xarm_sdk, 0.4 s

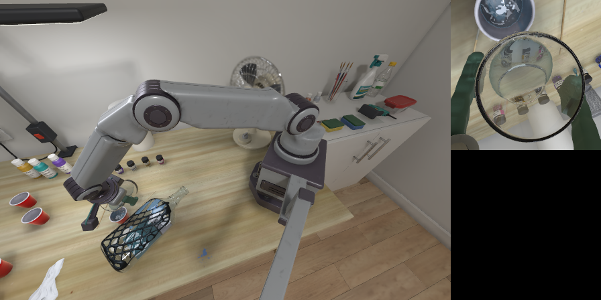R 469 335 81, 43 -20 -88, 90 18 40, 87. Camera 38 388 548, 32 -62 -71, -89 -46 0
arm.set_servo_cartesian([468.5, 335.4, 80.9, 155.8, 14.7, 94.7])
arm.set_gripper_position(739)

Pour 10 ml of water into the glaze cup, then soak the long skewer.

arm.set_servo_cartesian([468.5, 335.4, 85.6, 162.1, 2.0, 95.6])
arm.set_gripper_position(468)
